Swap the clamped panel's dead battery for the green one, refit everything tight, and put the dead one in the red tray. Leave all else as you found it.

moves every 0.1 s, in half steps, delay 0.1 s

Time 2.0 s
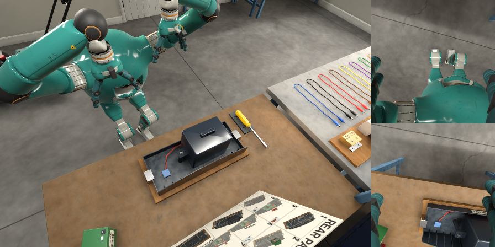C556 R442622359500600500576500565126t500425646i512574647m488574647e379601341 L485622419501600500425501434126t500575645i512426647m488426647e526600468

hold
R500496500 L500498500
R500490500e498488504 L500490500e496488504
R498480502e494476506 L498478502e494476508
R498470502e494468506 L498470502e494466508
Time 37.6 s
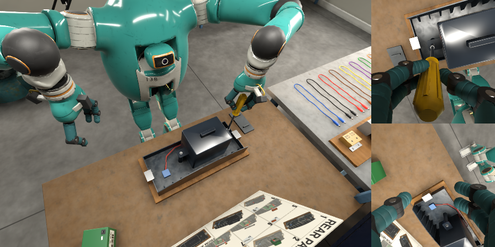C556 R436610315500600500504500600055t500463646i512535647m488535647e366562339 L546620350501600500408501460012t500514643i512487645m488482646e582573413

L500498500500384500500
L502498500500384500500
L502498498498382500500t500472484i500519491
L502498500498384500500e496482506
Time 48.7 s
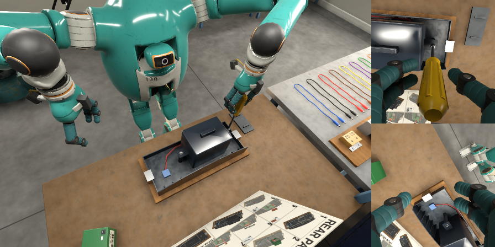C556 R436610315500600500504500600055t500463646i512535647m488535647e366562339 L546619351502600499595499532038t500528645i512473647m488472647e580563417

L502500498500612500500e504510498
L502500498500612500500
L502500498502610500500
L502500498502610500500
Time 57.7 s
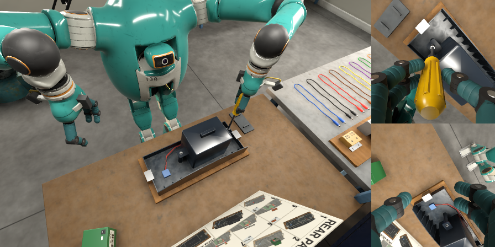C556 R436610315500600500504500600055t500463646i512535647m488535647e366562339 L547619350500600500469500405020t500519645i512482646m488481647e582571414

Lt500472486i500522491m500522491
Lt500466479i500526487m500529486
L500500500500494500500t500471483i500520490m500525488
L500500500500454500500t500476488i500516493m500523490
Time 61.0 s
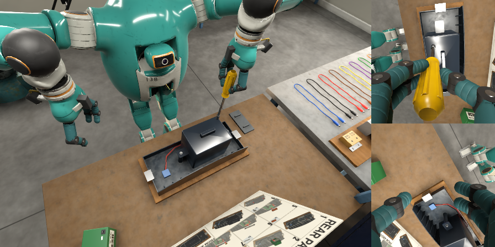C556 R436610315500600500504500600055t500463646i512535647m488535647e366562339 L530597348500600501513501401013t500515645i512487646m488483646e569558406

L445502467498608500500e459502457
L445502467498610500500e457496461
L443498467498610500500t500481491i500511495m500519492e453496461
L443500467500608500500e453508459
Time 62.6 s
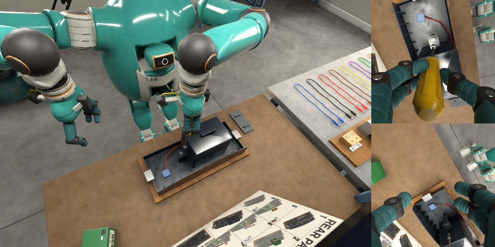C556 R436610315500600500504500600055t500463646i512535647m488535647e366562339 L503614325500600500492500600013t500515644i512487645m488483646e547572383

Lt500479490
hold
L500500500500504500500
L494506502498522500500
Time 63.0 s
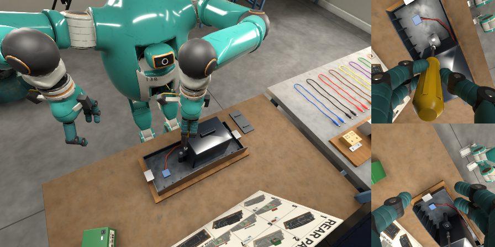C556 R436610315500600500504500600055t500463646i512535647m488535647e366562339 L504615324500600500502500600013t500515644i512487645m488483646e547573382

L486512504496540500500
L482514506496548500500
L484514506498548500500t500480491i500512495
L490512504498530500500
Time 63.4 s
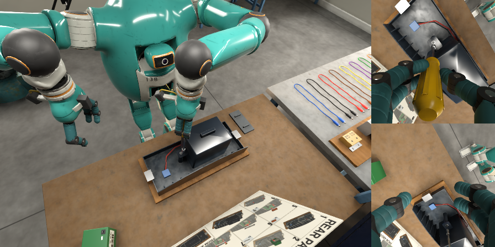C556 R436610315500600500504500600055t500463646i512535647m488535647e366562338 L501618325500600498531502595013t500515644i512487645m488483646e547575382

L496508502500510500500
L500506500
L500506500
L500506500500492500500
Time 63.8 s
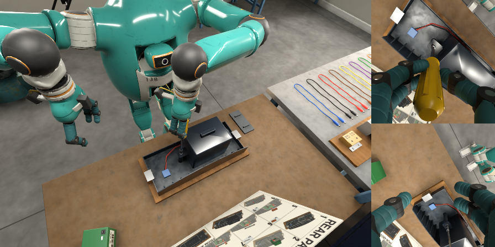C556 R436610315500600500504500600055t500463646i512535647m488535647e366562338 L500620326500600498540502592013t500515645i512487645m488483646e548576382

L500506500500484500500
L500506500500478500500
L500504500500476500500
L500502500500484500500
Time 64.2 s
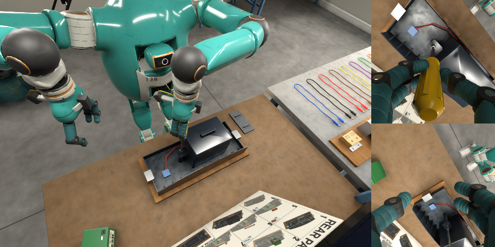C556 R436610315500600500504500600055t500463646i512535647m488535647e366562338 L500621326500600498528502596013t500515645i512487645m488483646e548576382

Lt500481491i500511496m500520491
hold
hold
L500500498500452500500
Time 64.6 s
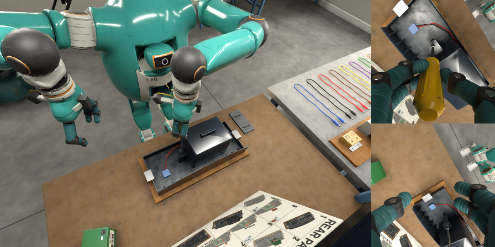C556 R436610315500600500504500600055t500463646i512535647m488535647e366562338 L500621326500600498523502597013t500515644i512487645m488483646e548576382

L498500498500406502500
L498500498500390502500
L498500496500388500500
L498500496500388500500
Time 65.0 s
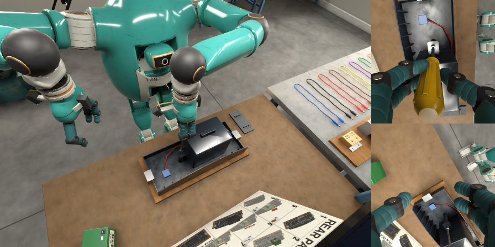C556 R436610315500600500504500600055t500463646i512535647m488535647e366562338 L500621325501600498458502591013t500515644i512487645m488483646e547575382

L500500498500386500500
L502500498500386500500
L502500496500388500500
L502500496500388500500
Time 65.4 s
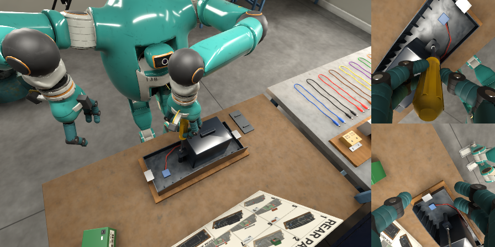C556 R436610315500600500504500600055t500463646i512535647m488535647e366562338 L500621324502600500402502518013t500515644i512487645m488483646e545573382

L502500498500388500500e496486504
L504500498500388500500
L504500498500386500500
L504500500500388500500
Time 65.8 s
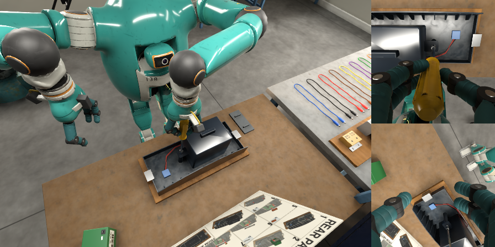C556 R436610315500600500504500600055t500463646i512535647m488535647e366562339 L500621324502600501421502438013t500515644i512487645m488483646e544570382

L504500500500388500500
L502500500500388500500
L502500502500386500500
L502500502500386500500
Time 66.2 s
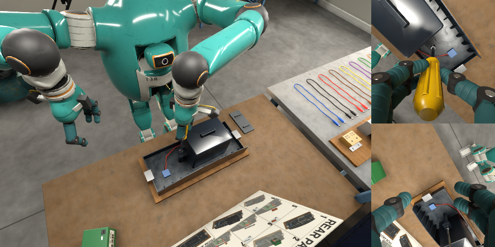C556 R436610315500600500504500600055t500463646i512535647m488535647e366562339 L501621324500600502484502401013t500515644i512487645m488483646e544569383

L502500502500386500500
L502500502500388500500
L500500502500388500500
L500500502498388500500e500476510
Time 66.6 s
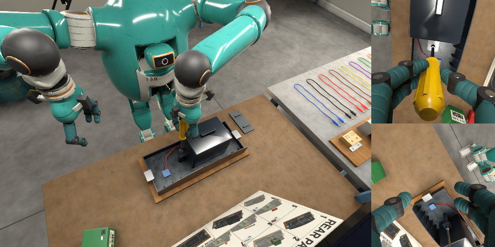C556 R436610315500600500504500600055t500463646i512535647m488535647e366562339 L501621325499600501572502430013t500515645i512487645m488483646e545565384

L500500504500388500500
L500498504500388502500
L498498502500388502500
L498500500500388500500
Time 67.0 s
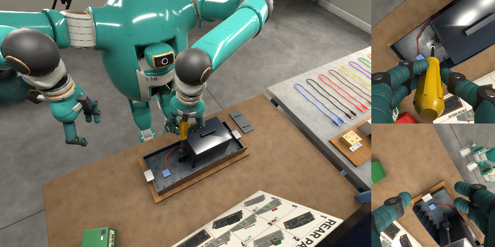C556 R436610315500600500504500600055t500463646i512535647m488535647e366561339 L501621325498600500600502508013t500515645i512487645m488483646e545560386

L498500500500396500500
L498498500500434500500
hold
L500500500
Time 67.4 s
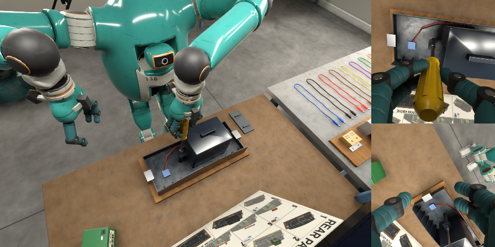C556 R436610315500600500504500600055t500463646i512535647m488535647e366561339 L501621325499600499583501555013t500515645i512487645m488483646e543558387

hold
hold
L498500502498500500500
Lt500485494i500508497m500516494
L498500502t500495498i500503499m500506498
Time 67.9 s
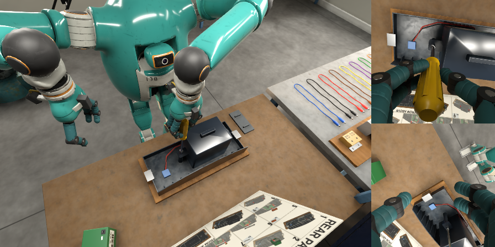C556 R436610315500600500504500600055t500463646i512535647m488535647e366561339 L500621326499600498583502555013t500515645i512487645m488483646e544557387

Lt500501500i500499500m500499500
L500500500t500502500i500498500m500498500
Lt500503500i500497500m500497500
Lt500504500i500496500m500496500
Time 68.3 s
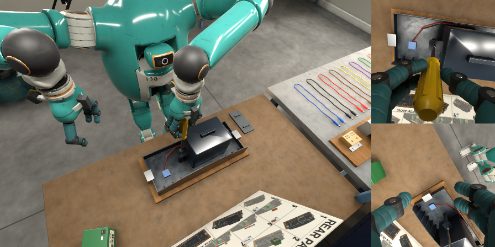C556 R436610315500600500504500600055t500463646i512535647m488535647e366561339 L500621326499600498583502555019t500518645i512485646m488480647e544557387

Lt500510500i500488500m500491499
Li500489501m500493500
L500500500500500498500
hold
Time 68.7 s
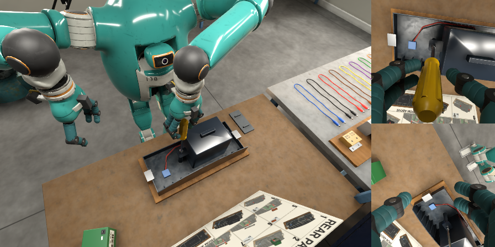C556 R436610315500600500504500600055t500463646i512535647m488535647e366561339 L500621326499600498583502555037t500527645i512474646m488473646e544557387

L500500500500508500500
L500500500500548500500t500501501
L502500498500592500500
L502500498500612500500
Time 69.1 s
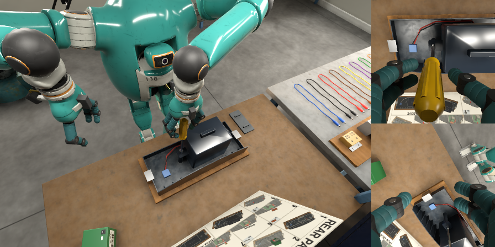C556 R436610315500600500504500600055t500463646i512535647m488535647e366561339 L500620326499600498597501522039t500529646i512473647m488473647e545559387

L502502498500616498500
L502500496500618498500
L500500496500618498500
L500500498500616500500
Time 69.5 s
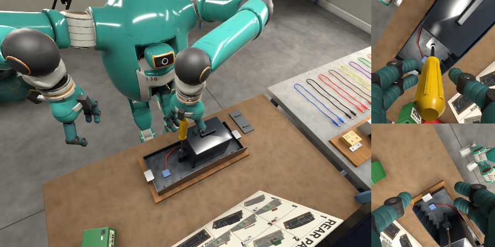C556 R436610315500600500504500600055t500463646i512535647m488535647e366561339 L501621325499600500579501439039t500529646i512473647m488473647e545564385

L500500498500616500500
L500500498500618498500
L498500498500618498500
L496500498500616500500
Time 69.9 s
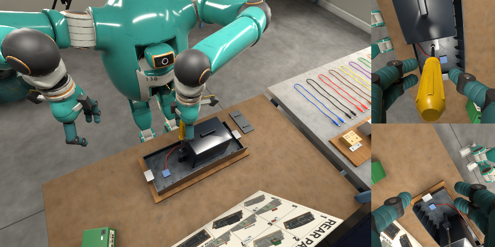C556 R436610315500600500504500600055t500463646i512535647m488535647e366561339 L501620324499600501503501400039t500529646i512473647m488473647e545568383

L498502498500616500500
L498500498498618500500
L498500500498618500500
L498500502500616500500
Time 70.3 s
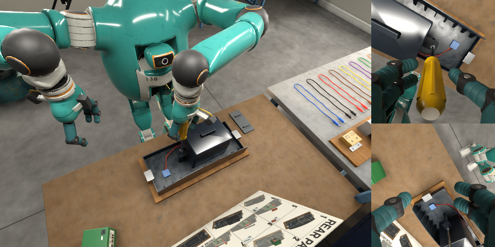C556 R436610315500600500504500600055t500463646i512535647m488535647e366561339 L500620324500600501425500434039t500529646i512473647m488473647e545571382

L496500502500616500500
L498500500498618500500
L498500502498618500500
L500500502500616500500
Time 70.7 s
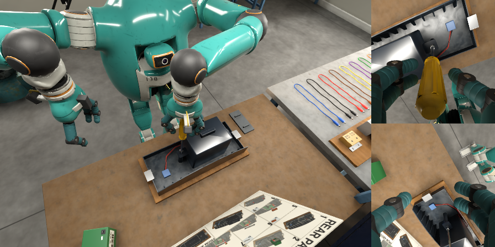C556 R436610315500600500504500600055t500463646i512535647m488535647e366561339 L500620324500600500400500506039t500529646i512473647m488473647e545573382

L500500502500616500500
L500500502500616500500
L500500502500618500500
L500500502500618500500
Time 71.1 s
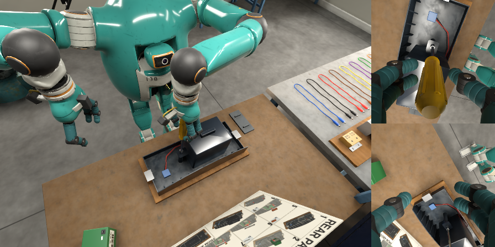C556 R436610315500600500504500600055t500463646i512535647m488535647e366561339 L500620325500600500450500587039t500529646i512473647m488473647e546575382

L500500502500610500500
L500500500500568500500
hold
L502500500
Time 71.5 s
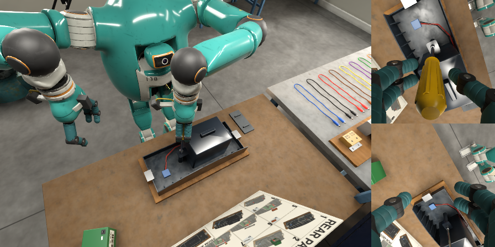C556 R436610315500600500504500600055t500463646i512535647m488535647e366561339 L500620325500600500500500600039t500529646i512473647m488473647e546576382

hold
hold
hold
L498500500500502500500t500496499i500502500m500502500
L498500500500502498500t500486496i500510498m500510498
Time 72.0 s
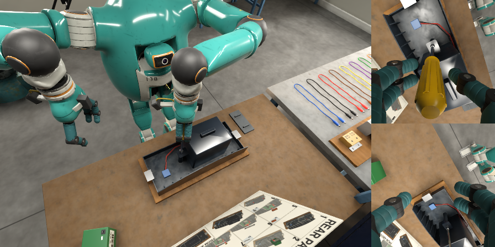C556 R436610315500600500504500600055t500463646i512535647m488535647e366561339 L500620325500600500501500600038t500528646i512473647m488473647e546576382

L498500500t500492500i500507500m500507500
Lt500494500i500506500m500506500
Lt500487496i500511497m500511497
Lt500499501i500502501m500502501
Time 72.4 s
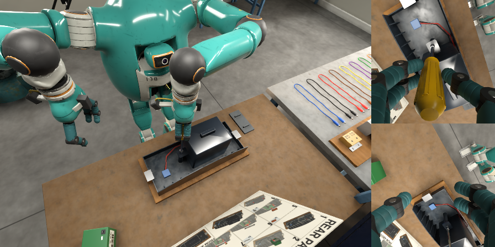C556 R436610315500600500504500600055t500463646i512535647m488535647e366561339 L500620325501600500501500600019t500517644i512482646m488481646e546576381

Lt500503501i500503501m500499501
Lt500492498i500505499m500507498
Lt500476488i500518492m500519492
L500500498500492500500t500463477i500528485m500530485
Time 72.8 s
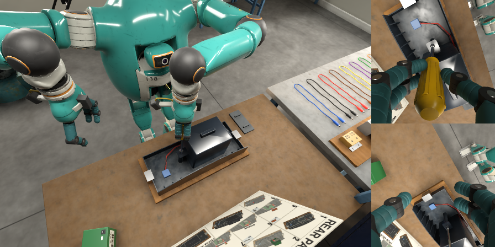C556 R436610315500600500504500600055t500463646i512535647m488535647e366561339 L500620325501600500501500600014t500515644i512486646m488482646e546576381

L500500498500452500500t500468481i500524488m500528487
L498498500500408500500t500471483i500522489
L498498500500386500500t500472484i500521490m500527488
L500498498500382500500t500473485m500526489
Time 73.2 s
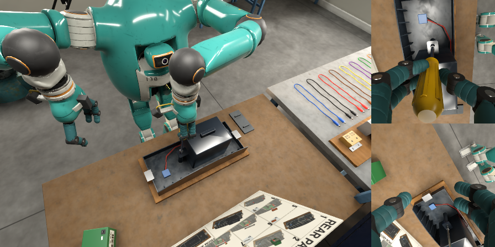C556 R436610315500600500504500600055t500463646i512535647m488535647e366561339 L499620325501600500456501590012t500514644i512487645m488482646e545575381

L502498498500382500500i500520491
L502498498498382500500
L500498498498382500500t500474486m500525489e500484504
L500500500498382500500i500519491
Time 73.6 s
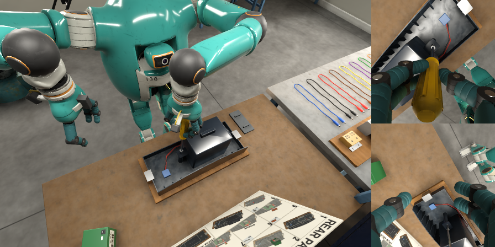C556 R436610315500600500504500600055t500463646i512535647m488535647e366562339 L500620324501600500401501511012t500514644i512487645m488482646e545572382

L502500500500382500500t500475486
L502498500500384502500
L502498498498382500500
L502500500498382500500
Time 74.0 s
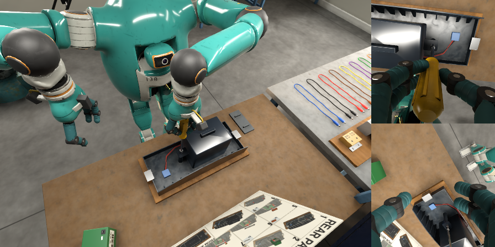C556 R436610315500600500504500600055t500463646i512535647m488535647e366562339 L500620324501600500429501430013t500514644i512487645m488482646e545570383

L500500500498382500500
L502498500500382500500
L502498500500382500500
L502500500498382500500
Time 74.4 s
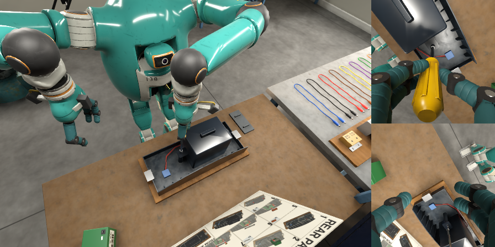C556 R436610315500600500504500600055t500463646i512535647m488535647e366562339 L500620324501600501510500401013t500514644i512487645m488482646e545567383

L500498502498382500500e498478508
L500498504500384500500
L500500502500382500500
L500500500498382500500
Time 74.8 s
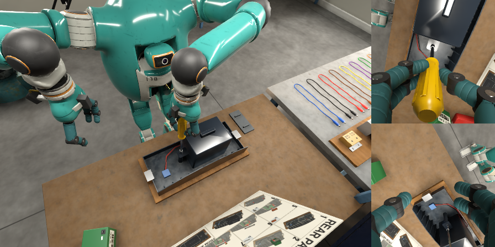C556 R436610315500600500504500600055t500463646i512535647m488535647e366561339 L500620325501600501584500445013t500514644i512487645m488482646e544563385

L500498500498382500500
L500498502500382500500
L498498502500382500500
L498498502500390500500
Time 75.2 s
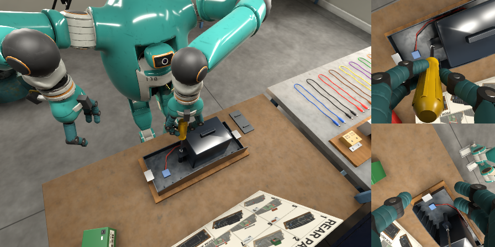C556 R436610315500600500504500600055t500463646i512535647m488535647e366561339 L500620325501600500595499531013t500514644i512487645m488482646e543559386

L500500500500432500500
hold
L500498500500496500500
hold
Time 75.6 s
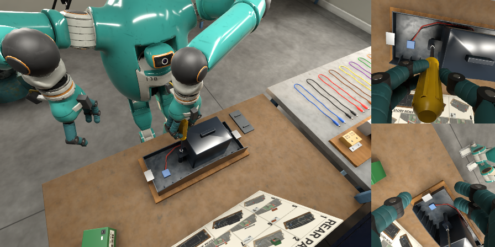C556 R436610315500600500504500600055t500463646i512535647m488535647e366561339 L500620325500600500582499558013t500514644i512487645m488482646e542558386

hold
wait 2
L500500504498500500500
L500500508496500500500t500481491i500514495m500519493
Lt500493497i500505498m500507498
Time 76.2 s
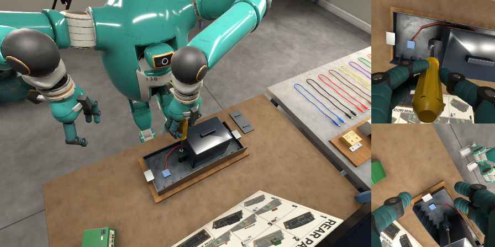C556 R436610315500600500504500600055t500463646i512535647m488535647e366561339 L500620326500600499582501558013t500514644i512487645m488482646e543557387

Lt500501500i500499500m500499500
Lt500502500i500498500m500498500
L500500500t500503500i500497500m500497500
Lt500503500i500496500m500496500
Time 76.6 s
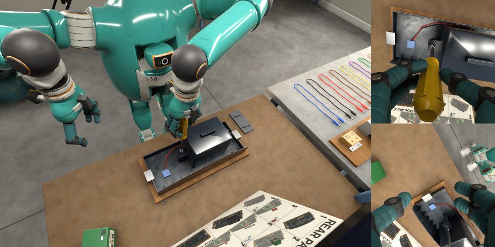C556 R436610315500600500504500600055t500463646i512535647m488535647e366561339 L500620326500600498582501558017t500517644i512485646m488480646e543557387

Lt500510501i500489501m500491500
Lm500494500
Lt500508501i500492501
hold
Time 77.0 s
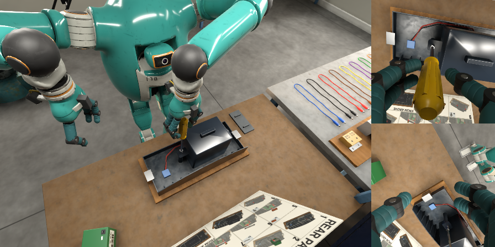C556 R436610315500600500504500600055t500463646i512535647m488535647e366561339 L500620326500600498582501558035t500526645i512475646m488473646e543557387

L500500500500508500500i500498500
L502500500500550500500t500501500
L504500498500594500500t500501500
L504500498500612500500
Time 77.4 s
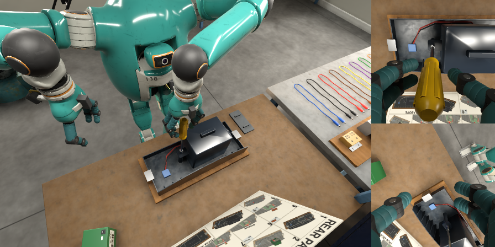C556 R436610315500600500504500600055t500463646i512535647m488535647e366561339 L500620326500600498597501525038t500528645i512473646m488473646e545559387

L504500496502614500500
L502500496502616498500
L500502496500616498500
L498502496500616500500
